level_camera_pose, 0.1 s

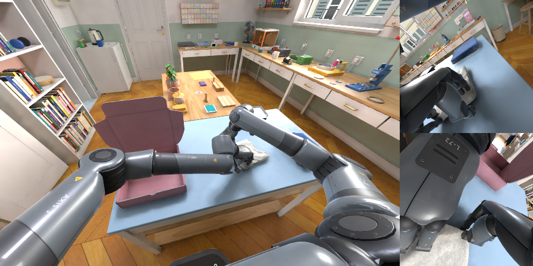R 152 547 460, 28 96 7, -93 29 -23, 0, tips 13 39 123, 24 51 125, 6 45 63, -14 43 56. L 202 541 362, 12 99 4, -87 12 -48, 37, tips 17 -20 123, 26 -74 125, 6 -74 125, -15 -74 121. Base. Head -14 43. Camera 578, 0 68 73, 100 0 0
R538637365528596507407529477000t500500500i500500500m500500500r500500500 L551635341512599504413512452037t500500500i500500500m500500500r500500500 B500500500 E500500

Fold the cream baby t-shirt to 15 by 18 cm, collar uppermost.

Rt505521492i498479490 L551638341512599504413512452037i500501500 E501500
